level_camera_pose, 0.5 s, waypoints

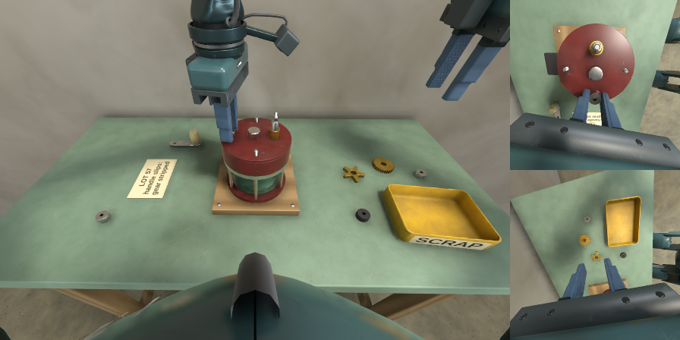R 295 139 318, 1 100 0, -1 0 -100, 34. L -44 206 297, 0 100 0, -21 0 -98, 20. Base. Head 0 46. Camera 356, 0 72 70, 100 0 0
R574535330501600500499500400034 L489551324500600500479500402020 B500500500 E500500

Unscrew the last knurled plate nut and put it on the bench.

L489551324500600500520500402000
